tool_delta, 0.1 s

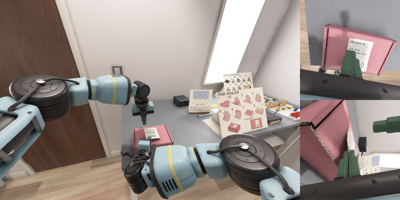R -4 439 374, 18 28 94, -3 -96 29, 0. L -33 383 448, 6 100 7, 99 -7 15, 0. Base. Camera 532, 0 47 88, 100 0 0

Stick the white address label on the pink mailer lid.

R500500501500500500499 L502532537507504500501 B500500500
